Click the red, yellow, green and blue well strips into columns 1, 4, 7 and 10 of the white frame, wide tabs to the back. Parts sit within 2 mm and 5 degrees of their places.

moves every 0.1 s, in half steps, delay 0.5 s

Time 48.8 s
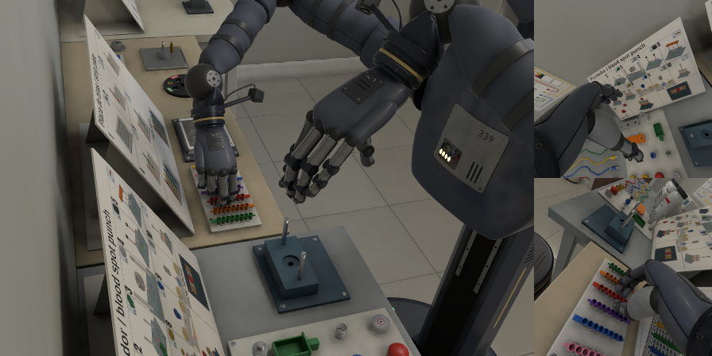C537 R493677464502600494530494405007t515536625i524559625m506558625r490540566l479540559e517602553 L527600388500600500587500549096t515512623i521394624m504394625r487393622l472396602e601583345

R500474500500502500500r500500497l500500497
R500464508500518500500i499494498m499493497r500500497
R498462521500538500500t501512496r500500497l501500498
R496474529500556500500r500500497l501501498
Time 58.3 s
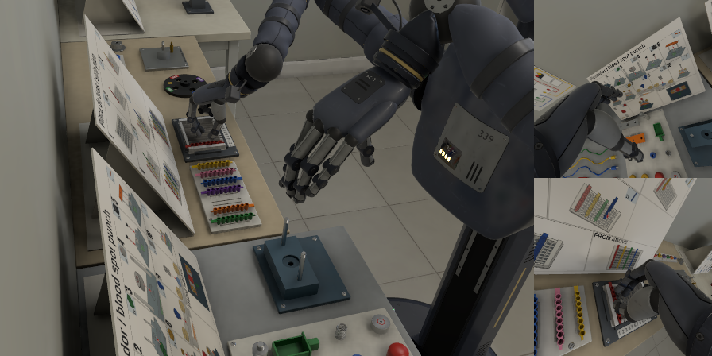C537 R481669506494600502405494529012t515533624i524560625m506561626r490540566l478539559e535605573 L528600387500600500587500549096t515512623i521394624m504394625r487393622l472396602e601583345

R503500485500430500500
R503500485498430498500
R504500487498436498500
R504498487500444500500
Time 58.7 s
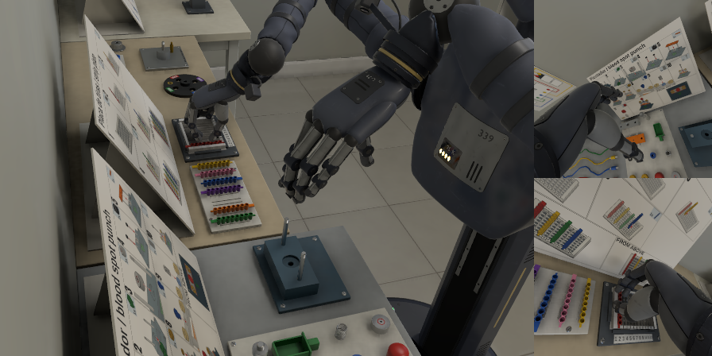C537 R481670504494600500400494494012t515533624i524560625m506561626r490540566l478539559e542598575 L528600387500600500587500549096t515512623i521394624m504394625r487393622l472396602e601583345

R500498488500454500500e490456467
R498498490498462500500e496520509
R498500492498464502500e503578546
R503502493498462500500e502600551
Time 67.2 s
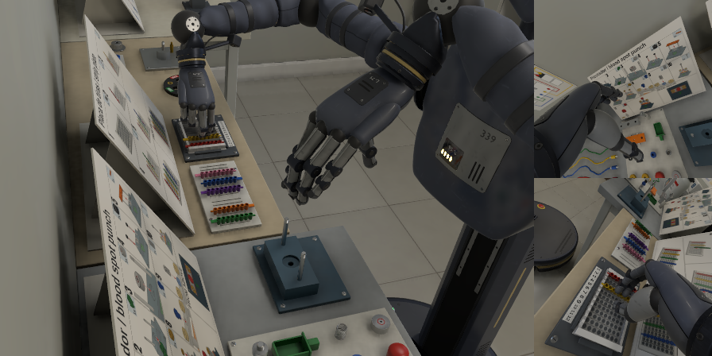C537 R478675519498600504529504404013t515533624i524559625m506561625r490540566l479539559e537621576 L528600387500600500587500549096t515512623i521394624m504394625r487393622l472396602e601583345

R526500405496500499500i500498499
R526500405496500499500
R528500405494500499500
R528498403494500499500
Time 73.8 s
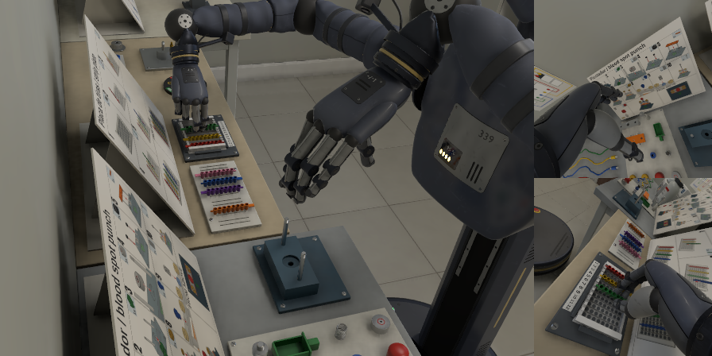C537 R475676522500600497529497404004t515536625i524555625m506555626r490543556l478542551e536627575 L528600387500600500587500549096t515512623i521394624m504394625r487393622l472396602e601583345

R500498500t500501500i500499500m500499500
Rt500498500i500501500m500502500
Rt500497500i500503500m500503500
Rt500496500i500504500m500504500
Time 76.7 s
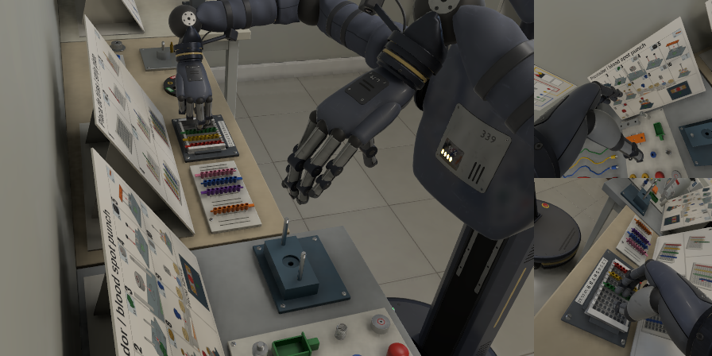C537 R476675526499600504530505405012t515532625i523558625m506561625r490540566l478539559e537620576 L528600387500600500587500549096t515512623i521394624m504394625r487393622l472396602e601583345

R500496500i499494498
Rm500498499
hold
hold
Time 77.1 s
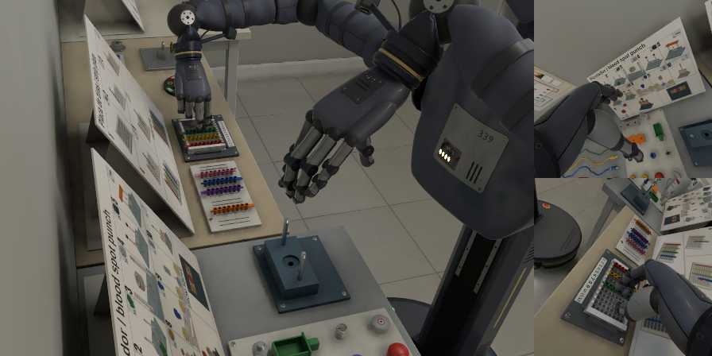C537 R476674526499600505530505405017t515532625i525566627m506563626r490540566l478539559e537620576 L527600387500600500587500549096t515512623i521394624m504394625r487393622l472396602e601583345

R500502500
R500506500
R500514502
R500520502
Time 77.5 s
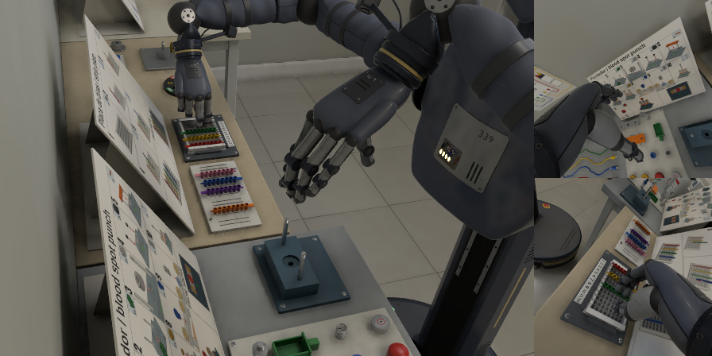C537 R476673526499600505530505405013t515532625i524561625m506561625r490540566l478539559e537620576 L527600387500600500587500549096t515512623i521394624m504394625r487393622l472396602e601583345

R500518502
R498526502
R497532505i500502501m500501501
R497538507i500503502
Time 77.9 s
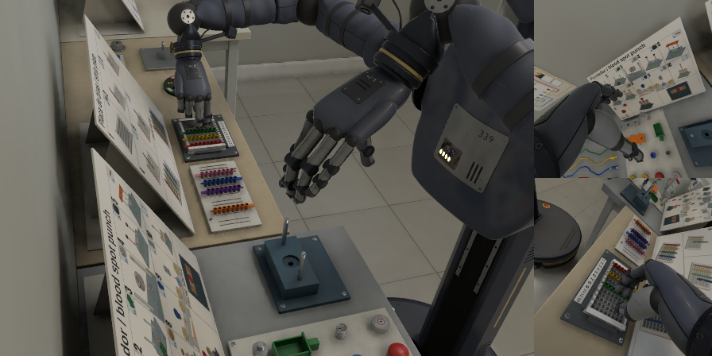C537 R476674526499600505530505405013t515532625i524561625m506561625r490540566l478539559e537620576 L527600387500600500587500549096t515512623i521394624m504394625r487393622l472396602e601583345

R495538507m500503502
Ri500506503m501505502
R494538509
Ri501508504m501506503
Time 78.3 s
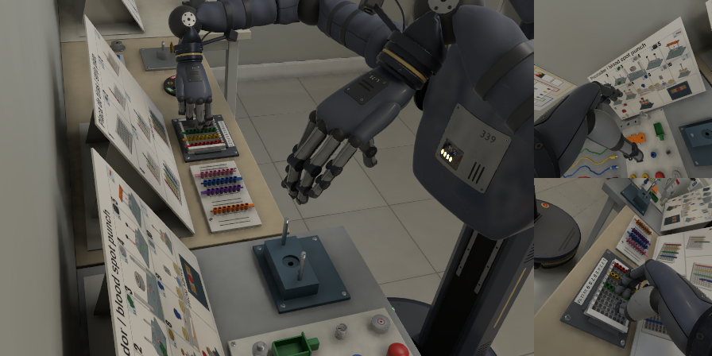C537 R476675525498600504530504405010t515532625i524558624m506558624r490540566l478539559e537621576 L528600387500600500587500549096t515512623i521394624m504394625r487393622l472396602e601583345

R494536509i501509504m501506503
R494522509i501510504m500507503
R495506505
R501484484502500500500i501510502
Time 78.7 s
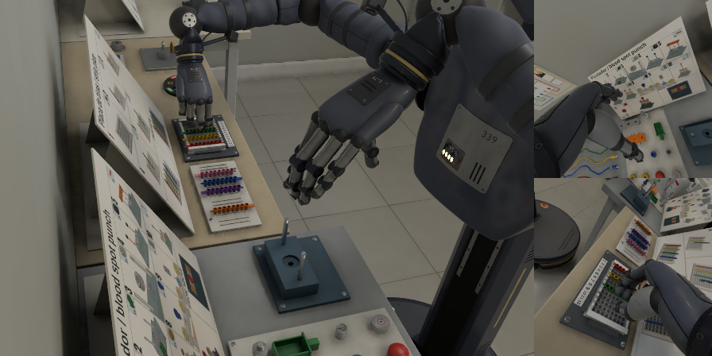C537 R477675525498600503530504405010t515533625i523556624m506558624r490540566l478539559e537621576 L529600387500600500587500549096t515512623i521394624m504394625r487393622l472396602e601583345

R510466455498500500500
R520468427496500501500i500500499m500498499
R527484409496500499500i500495499m500496499e483548485
R528498401493500497500i500494499m500496499
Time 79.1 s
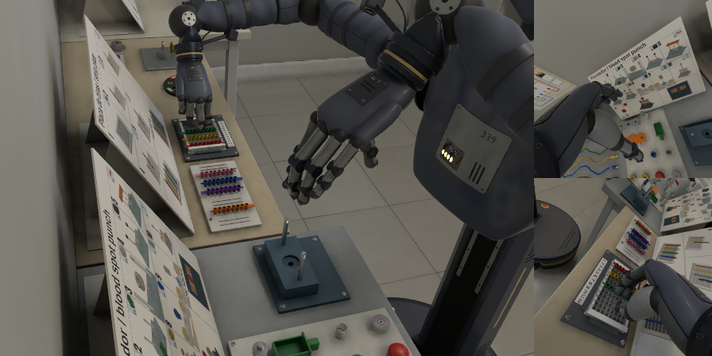C537 R476674526499600504530504405013t515533625i523560626m506562626r490540566l478539559e537621576 L528600387500600500587500549096t515512623i521394624m504394625r487393622l472396602e601583345

R524500402494500499500i500496499m500498499
R526502403494500499500
R528500403493500497500
R527500407493500497500
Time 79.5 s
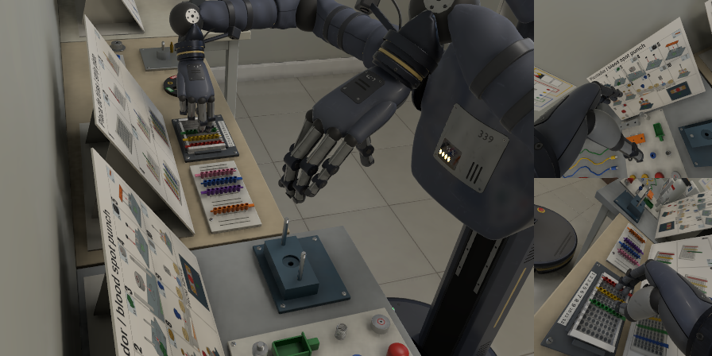C537 R480669512500600502530502405016t515533625i524565627m506563626r490540566l478539559e535627574 L528600387500600500587500549096t515512623i521394624m504394625r487393622l472396602e601583345

R522504416494500499500
R516514444
R509520472496500499500
R504514491
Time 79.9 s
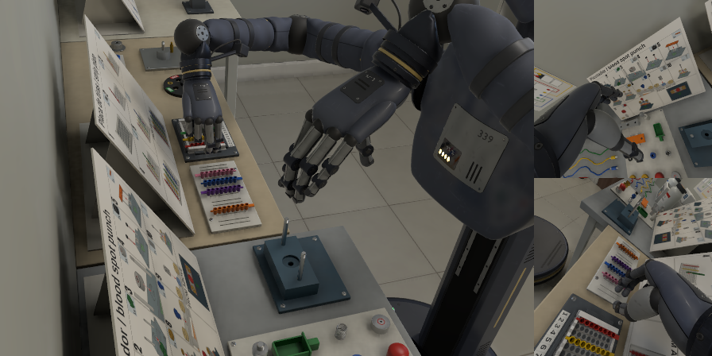C537 R485669491501600498530498405013t515532625i524561626m506561625r490540566l478539559e529640567 L527600387500600500587500549096t515512623i521394624m504394625r487393622l472396602e601583345

R502504498
R500500500
hold
R500502500
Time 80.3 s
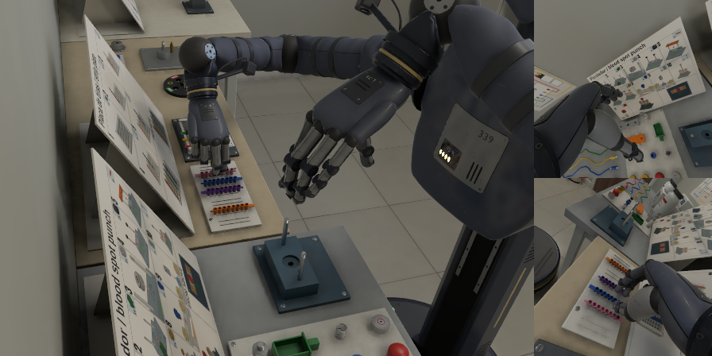C537 R489672478502600495530494405013t515532625i524561626m506561625r490540566l478539559e525646561 L527600387500600500587500549096t515512623i521394624m504394625r487393622l472396602e601583345

R500508500
R498514502
R498518502
R500518500
R500514500
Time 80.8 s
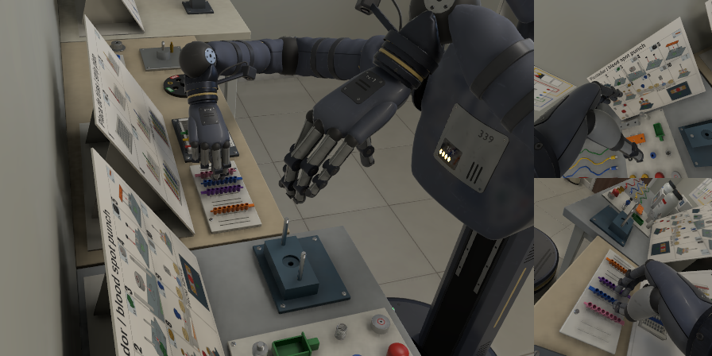C537 R489673478502600494530494405013t515532625i524561626m506561625r490540566l478539559e526647561 L527600387500600500587500549096t515512623i521394624m504394625r487393622l472396602e601583345

R500512500
hold
hold
R500500500
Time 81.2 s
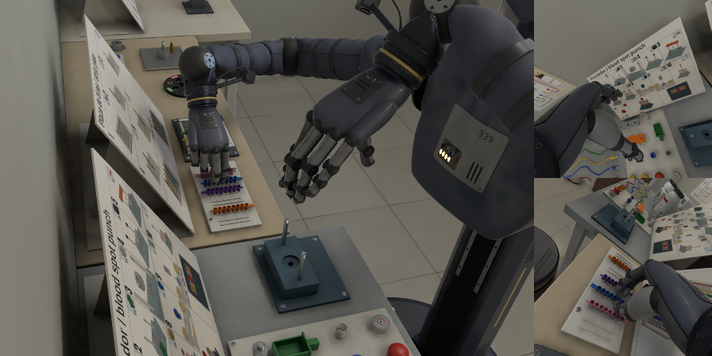C537 R489676478502600494530494405013t515532625i524561626m506561625r490540566l478539559e526648561 L527600387500600500587500549096t515512623i521394624m504394625r487393622l472396602e601583345

hold
Rt500505500i500495500m500496500
R500502500t500506500i500494500
R502502498t500506500i500494500m500495500
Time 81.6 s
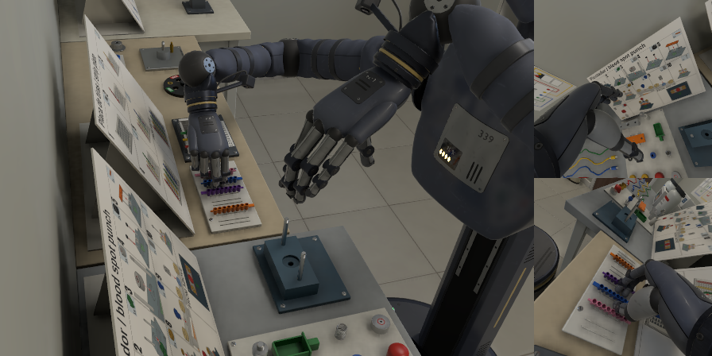C537 R489678478502600494530494405013t515532625i524561626m506560625r490540566l478539559e527648561 L528600387500600500587500549096t515512623i521394624m504394625r487393622l472396602e601583345

R502502498t500501500m500495500
Rt501506498i499497499m500499499
Rt501512496i499495498m500498498r500500498l501500498
R500498500t502516494i498494497m499496497r500500497
R500484500l501501497
R500470502500504502500t501513495i498493497r500500497
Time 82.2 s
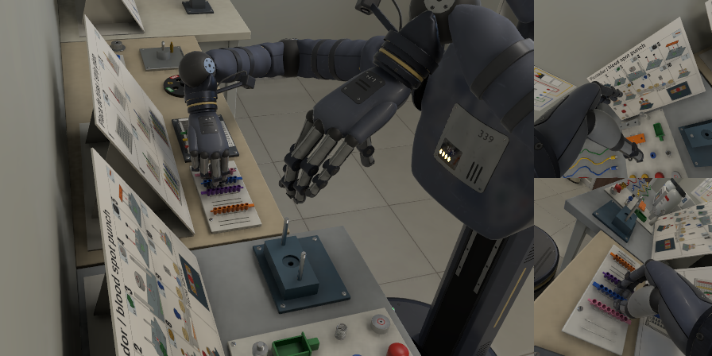C537 R489678478502600494530494405006t515535625i524556626m507556626r490540566l478539559e527648561 L528600387500600500587500549096t515512623i521394624m504394625r487393622l472396602e601583345

R496462513500522502500t501512496m500494497r500500497l501500498
R495466525500544500500r500500497l500500498
R493478536500558498500
R493492538500564500500r500501497l500500498e552368569
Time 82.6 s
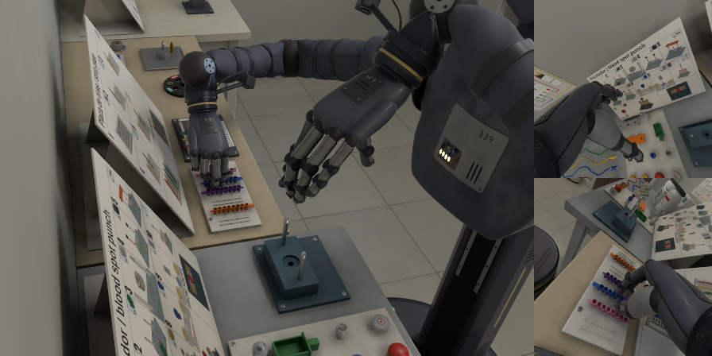C537 R489677478502600494530494405004t515538624i524556626m506557625r490540563l479539557e526648561 L527600388500600500587500549096t515512623i521394624m504394625r487393622l472396602e601583345

R493498536500564500500e551326553
R493498536500564500500r500501498l500501498e548326527
R492500534500564500500e540356504
R491500536498564502500r499501498e535382491
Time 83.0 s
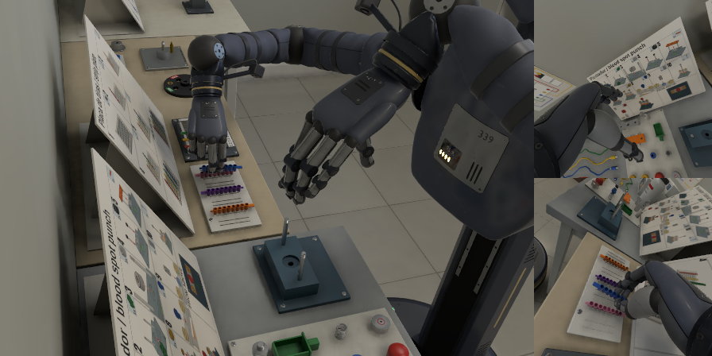C537 R487670482500600494502494400004t515537624i523556625m506556625r490540560l479540554e532637570 L527600387500600500587500549096t515512623i521394624m504394625r487393622l472396602e601583345

R493500536498562502500e528414486
R494498534498560500500r500501499l500501499e527468503
R494498532500560498500e521510516
R490498534500564500500e513524516
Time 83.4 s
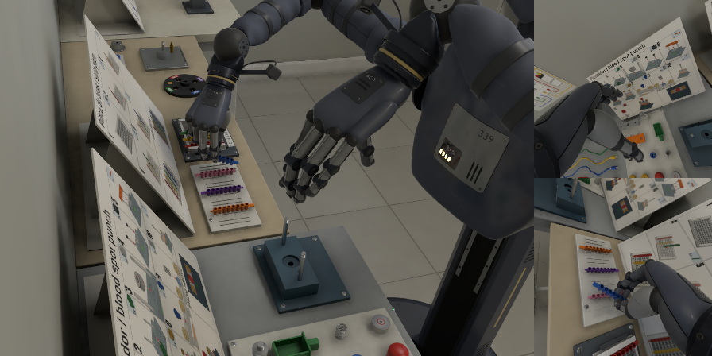C537 R486670490498600495456495410004t515537624i523556625m506556625r490541558l479541552e542603577 L528600387500600500587500549096t515512623i521394624m504394625r487393622l472396602e601583345

R487500539500570500500
R488500541500574500500
R490500543500576500500
R490498543500578502500
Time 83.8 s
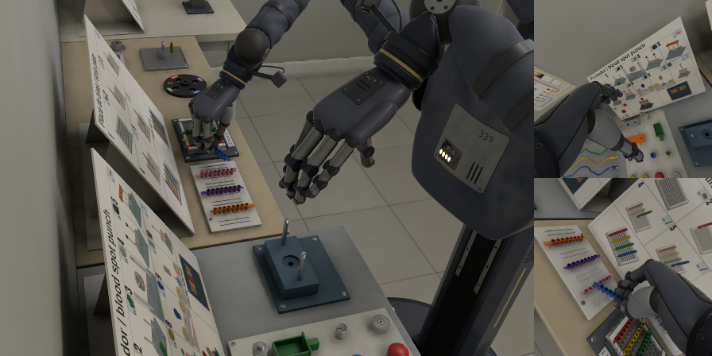C537 R485670498496600497422494438004t515537624i523556625m506556625r490542556l478542551e548594577 L528600387500600500587500549096t515512623i521394624m504394625r487393622l472396602e601583345

R490500543502578500500
R490500543502576500500
R490502543500576500500
R490502543500576498500
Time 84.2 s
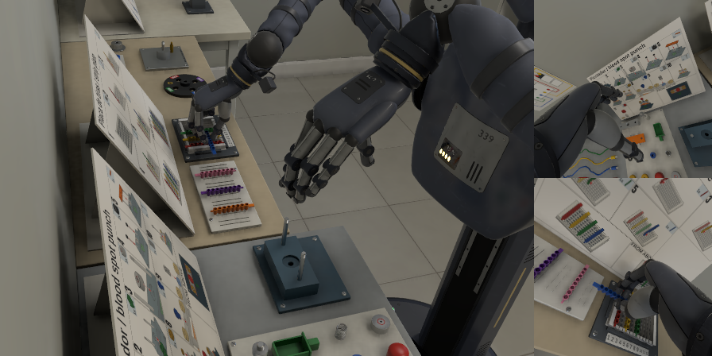C537 R482670507494600499401494487004t515537624i523556625m506556625r490542556l478542551e547599578 L528600387500600500587500549096t515512623i521394624m504394625r487393622l472396602e601583345

R490502545502576498500
R493502538502566498500
R496502523502544498500
R498500513502526498500
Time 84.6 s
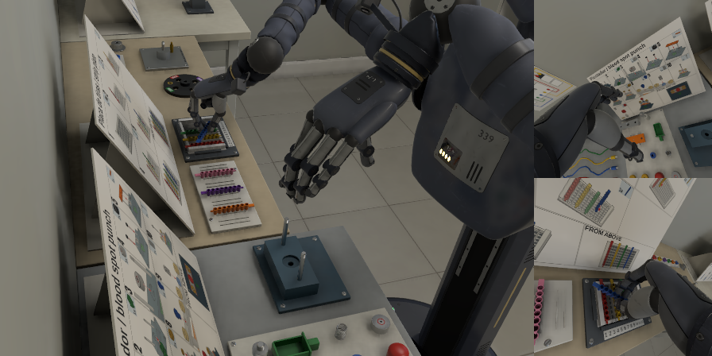C537 R480670516494600502409493542004t515537624i523556625m506556625r490542556l478542551e541612577 L527600387500600500587500549096t515512623i521394624m504394625r487393622l472396602e601583345

R500500510502518500500e490510492
R498500509500516500500e491490494
R496500511500518500500e491482496
R498500511500518500500e491480496
